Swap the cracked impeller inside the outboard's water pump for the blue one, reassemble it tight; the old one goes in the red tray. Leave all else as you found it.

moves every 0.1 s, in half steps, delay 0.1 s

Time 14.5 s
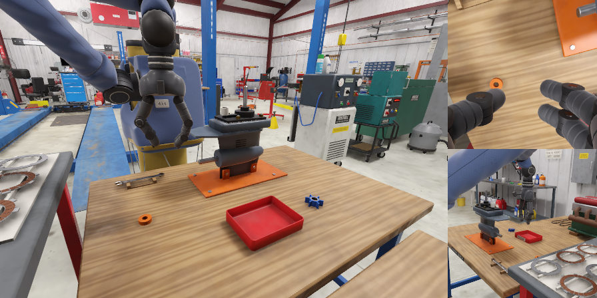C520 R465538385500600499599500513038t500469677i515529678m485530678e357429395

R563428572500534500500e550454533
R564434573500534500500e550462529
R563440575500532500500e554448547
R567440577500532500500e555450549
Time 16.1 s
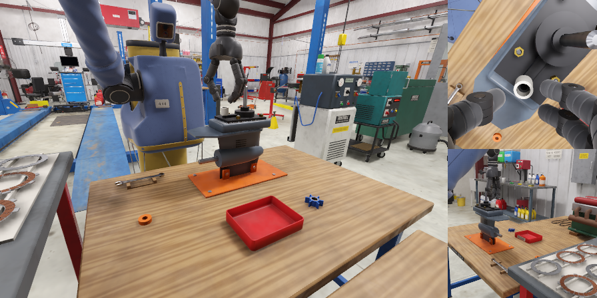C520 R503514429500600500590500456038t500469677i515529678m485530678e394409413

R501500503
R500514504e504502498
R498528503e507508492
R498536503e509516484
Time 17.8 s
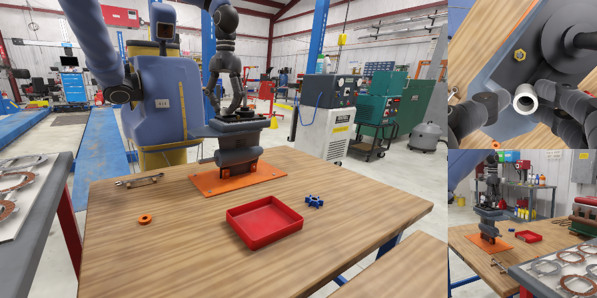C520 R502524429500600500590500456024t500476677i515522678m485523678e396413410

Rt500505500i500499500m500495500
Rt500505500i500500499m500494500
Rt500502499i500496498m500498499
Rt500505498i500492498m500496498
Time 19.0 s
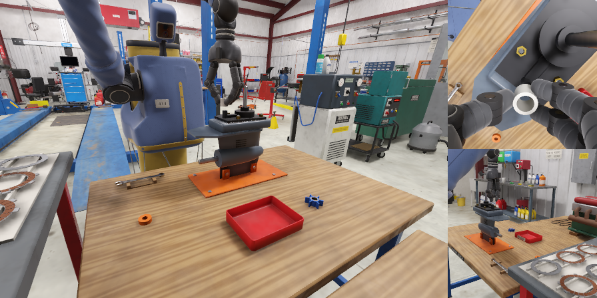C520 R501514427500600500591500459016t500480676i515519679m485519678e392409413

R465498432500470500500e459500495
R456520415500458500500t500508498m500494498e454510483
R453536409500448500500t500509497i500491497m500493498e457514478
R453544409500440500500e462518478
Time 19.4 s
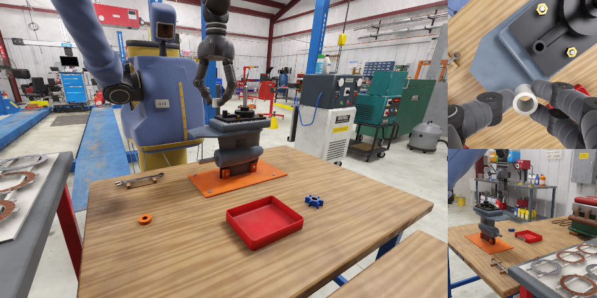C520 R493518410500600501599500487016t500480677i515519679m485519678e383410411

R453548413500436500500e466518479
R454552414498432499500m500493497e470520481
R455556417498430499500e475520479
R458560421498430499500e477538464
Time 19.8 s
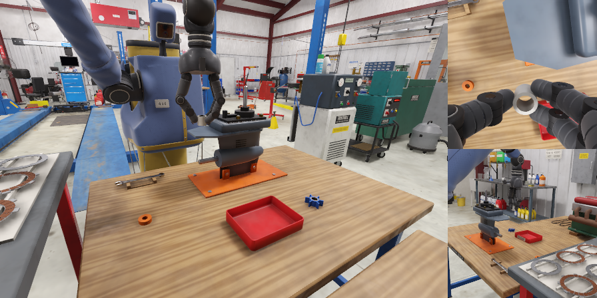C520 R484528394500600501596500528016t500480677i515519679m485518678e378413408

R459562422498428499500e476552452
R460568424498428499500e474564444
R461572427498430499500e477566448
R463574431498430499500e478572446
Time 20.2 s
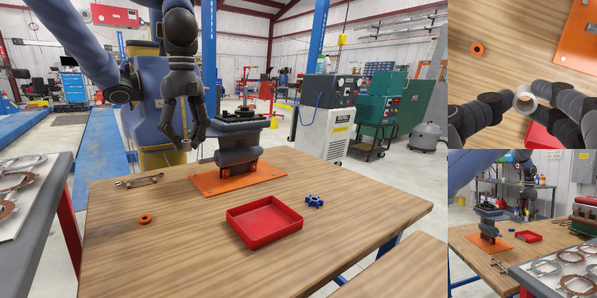C520 R475544375500600501565499576015t500480677i515519679m485518678e371425397

R466580435497432501500e479574447
R468586438497438501500e482580446
R472592445498444499500e483582449
R475598456500448500500e489576455
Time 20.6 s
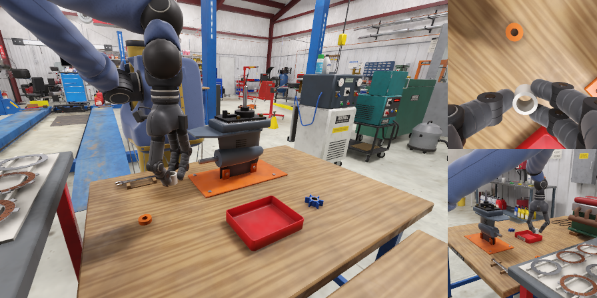C520 R468560363500600500530500595015t500480677i515519679m485518678e367437389

R483598470498458499500e493584455
R493592484498472499500e498580460
R498580496498484499500
R499558502
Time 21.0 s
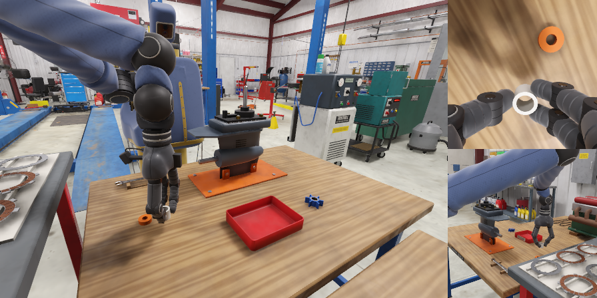C520 R465580356500600501504499600015t500480677i515519679m485518678e366453380

R501538503
R501522503t500507498i500493498m500496499
R501510503
hold
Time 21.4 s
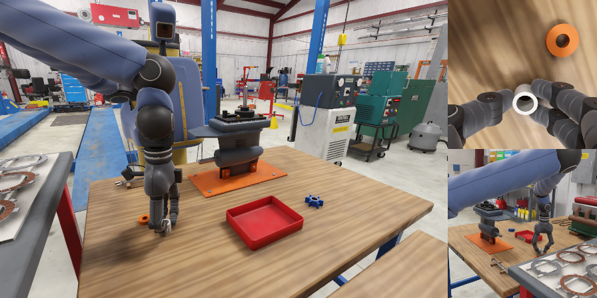C520 R465588356500600500502500600016t500480677i515519679m485519678e367459377

R501498503
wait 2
Rt500503499i500496499m500498500
R501496503t500499500i500499500m500499500
Rt500498500i500501500m500501500
R501494503t500497500i500503500m500503500
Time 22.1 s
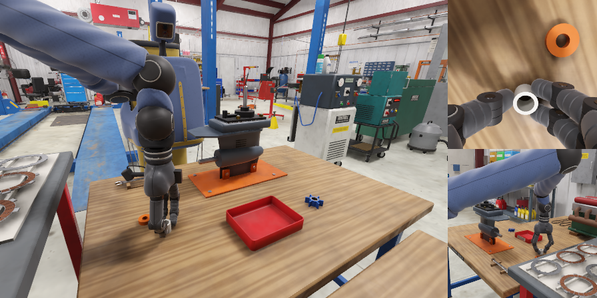C520 R465588357500600500502500600018t500479677i515519679m485519678e367459377

Rt500497500i500504500m500504500
R502492501t500493500i500509500m500509500
R502480501t500486500i500515499m500515500
R501464503t500479500i500521499m500521500
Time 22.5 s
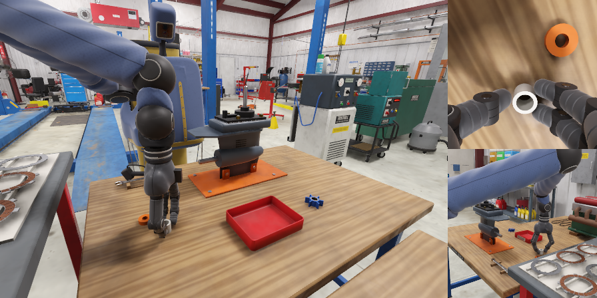C520 R465587357500600500502500600030t500473677i515526679m485526678e366458377

R501436503t500475499i500525499m500525499e494468515
R501412503t500474500i500526500m500527500e494454522
R505394507499510502500t500473500i500527500m500528500e495450525
R508388514499520502500t500473500i500527500m500528500e495454525
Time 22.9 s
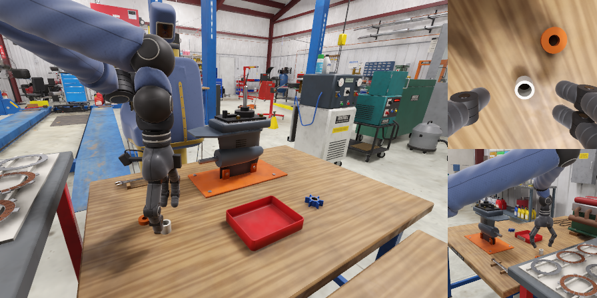C520 R465573357500600500503500600090t500443677i515555679m485556679e364449382

R517388523500532500500t500477500i500520500m500525499e502456524
R526392535502538501500i500516499e511458522
R533400547501544503500t500492499i500510499e523442532
R538406554499550502500t500495499e532432541
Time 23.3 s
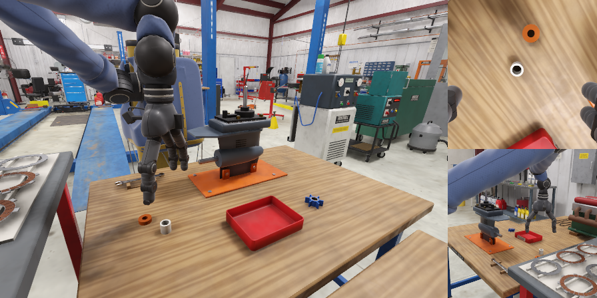C520 R468553361500600500523500597141t500417677i515579679m485583678e364442386

R543408561499554502500e533438539
R544412564500556500500t500499500e534436545
R548418566502560501500e536442541
R550420570502562501500e541442546
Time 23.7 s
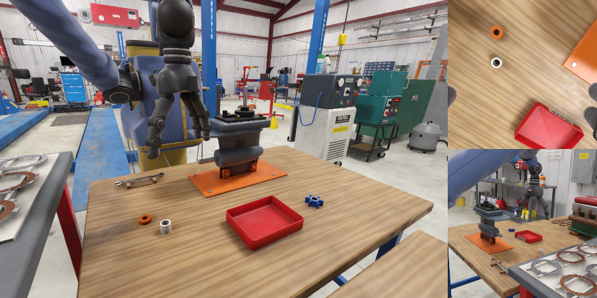C520 R477535373500600499557501582150t500413676i515585678m485585678e371427395

R552424571500562500500e541448546
R553426573500562500500e540454543
R553430576500564500500e541452549
R554434579500564500500e543458545
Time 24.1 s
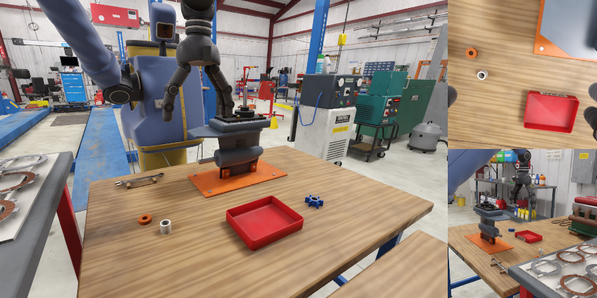C520 R488517389500600499590500544149t500414677i515585678m485585678e381413408

R558436581500562500500e546458549
R558440581500560500500e546460549
R559444582500558500500e548470541
R560448585500556500500e549472544
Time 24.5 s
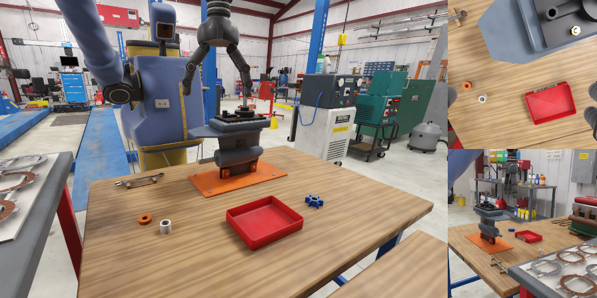C520 R500504406499600499600501500149t500414677i515585678m485585678e391404419

R562454586501550498500e550472549
R561458587501546498500e551480540
R558472584500538500500e552494522
R553488573500532500500e551504508
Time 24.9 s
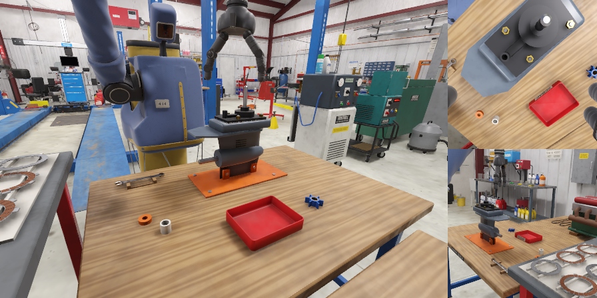C520 R513495423500600499594500465149t500414677i515585678m485585678e402399428

R540510555501522498500e540514495
R523532536501516498500
R509560517
R503580506e516540452
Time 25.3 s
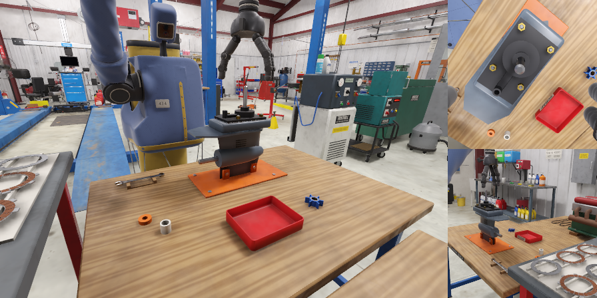C520 R520498433500600499587500452149t500414677i515585678m485585678e408401428

R501586503e515540453
R501576503e514538460
R500556504500500500500e511530469
R498536503
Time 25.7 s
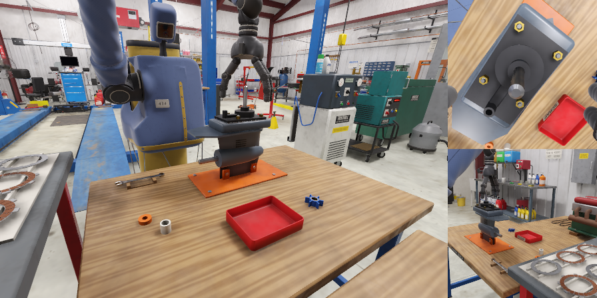C520 R520516433500600500587500451149t500414677i515585678m485585678e412410418

R501516503
R501504503
hold
hold
R500516479
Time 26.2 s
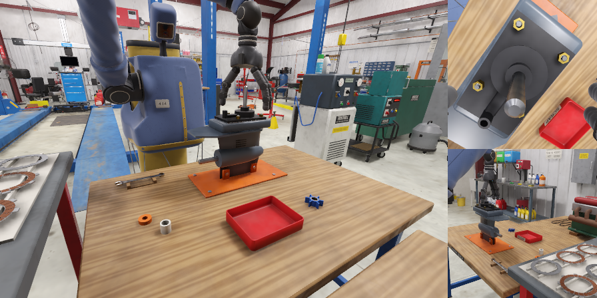C520 R520520433500600500587500451149t500414677i515585678m485585678e412411416

R502532460
R504538465
R502530488
R501520503e505510491
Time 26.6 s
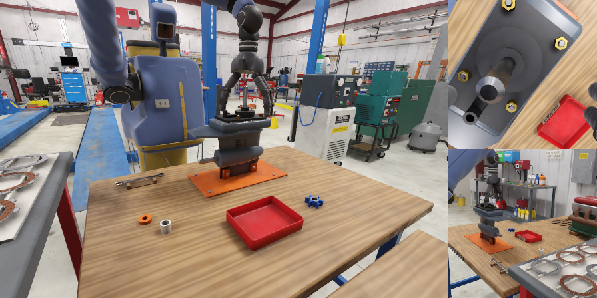C520 R520525427500600500587500451149t500414677i515585678m485585678e413415413

R500512504e503506495
R500504504500500500500e502504497
hold
R501500503
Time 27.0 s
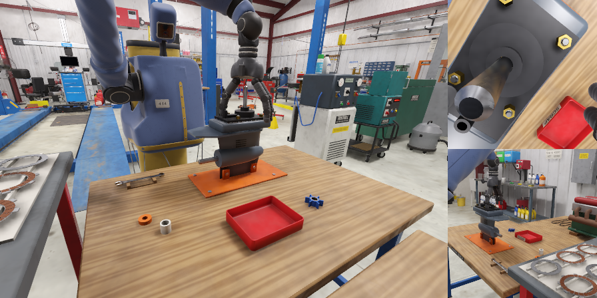C520 R520529427500600500587500451149t500414677i515585678m485585678e413416412

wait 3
R501500503
R501502503
hold
hold
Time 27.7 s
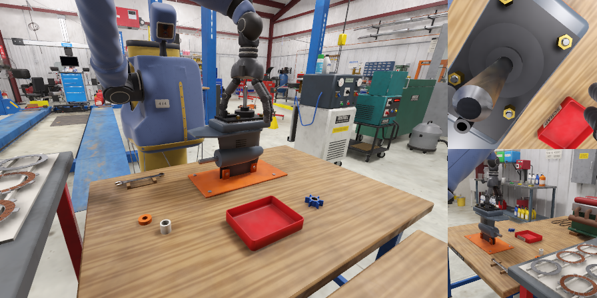C520 R520529427499600500587501451149t500413677i515585678m485585678e414416412

R501474503
R505454507
R526480535e521494516
R543526559e554512510
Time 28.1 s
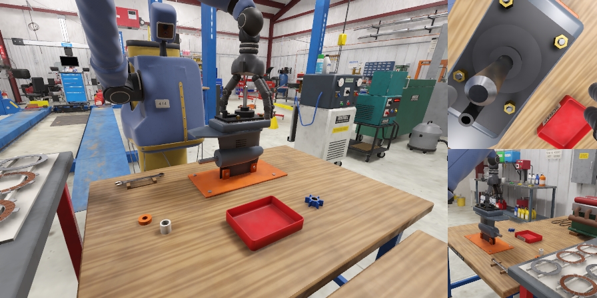C520 R521524428500600500587500451149t500414677i515585678m485585678e414414414

R524534534
R493512489
R478498453
R484494447
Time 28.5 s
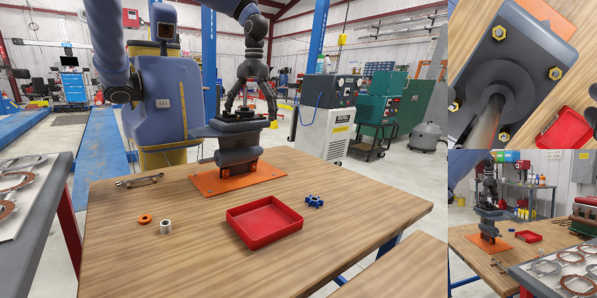C520 R524528432499600500587501450152t500408675i515585678m485585678e417416413

R487472490t500508503
R487456543t500508503e478474519
R510484559t500502501e512488519
R537530537t500499500e546516503
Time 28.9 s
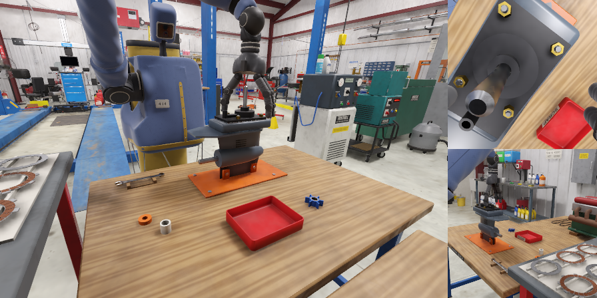C520 R521524430500600501587501450148t500414677i515585678m485585678e413413414

R526542499
R493518471
R478496453
R483490449
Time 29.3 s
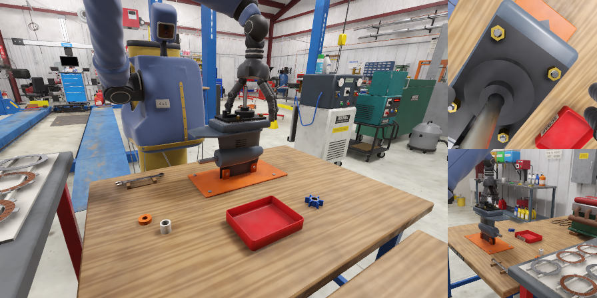C520 R524529432499600500586501450152t500407674i515585678m485585678e417416413

R487470490t500510503
R485456542t500509503e479474520
R510484559t500503501e512486519
R537528540t500499500e548516504
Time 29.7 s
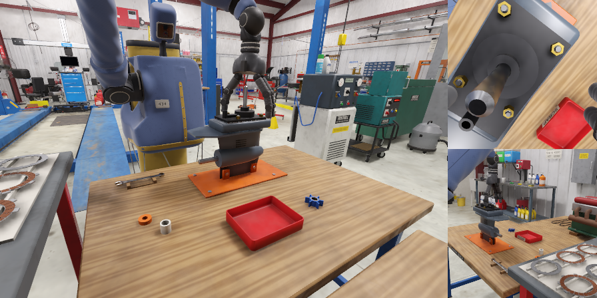C520 R521523432500600500587500451147t500415677i515585678m485585678e415413416

R525540500e533526486
R492518470e489514482
R478498453e471504482
R486490448
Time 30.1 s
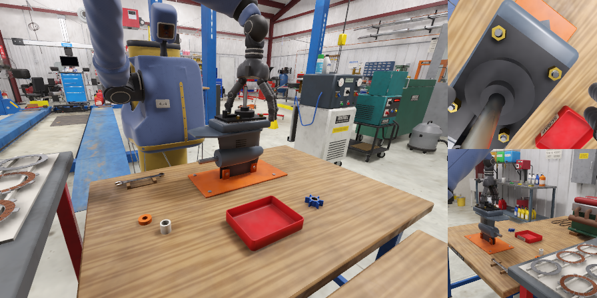C520 R524529432499600500586501450152t500407674i515585678m485585678e417416413

R487468490t500509503
R485454542t500509503
R510484559t500503501e513490517
R538530538t500499500e548516504
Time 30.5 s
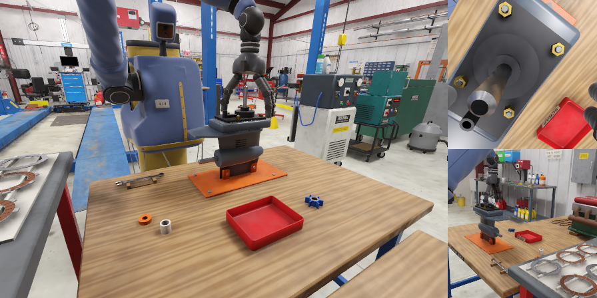C520 R521523432500600500587500451148t500415677i515585678m485585678e415413415

R525542500e532524488
R492518470e488512481
R478498453
R486490448t500505501
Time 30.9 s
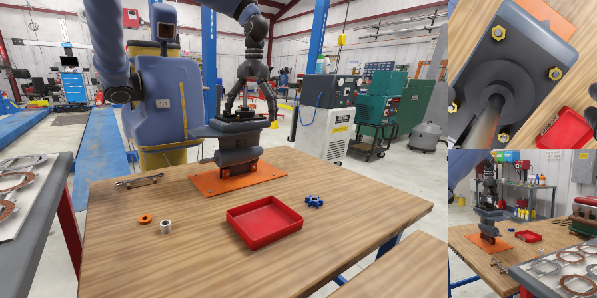C520 R525529433499600500587501450152t500409675i515585678m485585678e418416414

R487468490t500510503
R487454543t500510503
R510484559t500502501e513490517
R538530538t500499500e547514506
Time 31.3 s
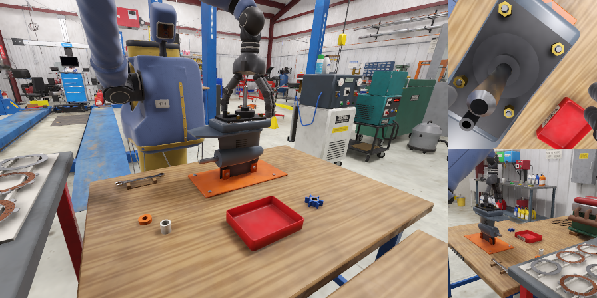C520 R521524430500600500587500450148t500415677i515585678m485585678e413414414

R525540500
R493518471
R478498453
R484490447
